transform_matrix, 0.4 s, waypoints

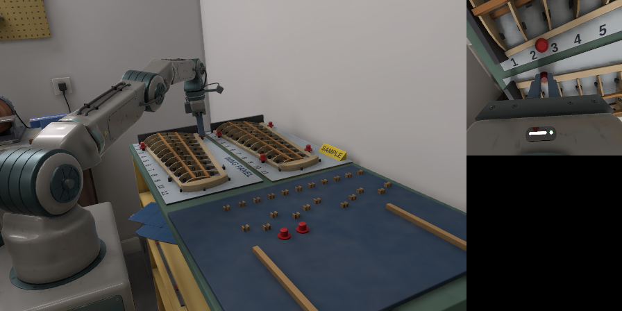R 525 561 35, 5 -1 -100, -24 -97 0, 13. Base. Camera 161 -662 387, 34 88 -34, 92 -39 -7
matrix: 0.970 -0.238 0.050 0.525 -0.238 -0.971 -0.010 0.561 0.051 -0.002 -0.999 0.035; gripper: 0.013
base: 0.000 0.000 0.000

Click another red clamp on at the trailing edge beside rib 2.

matrix: 0.970 -0.238 0.049 0.525 -0.238 -0.971 -0.011 0.561 0.050 -0.001 -0.999 0.016; gripper: 0.000
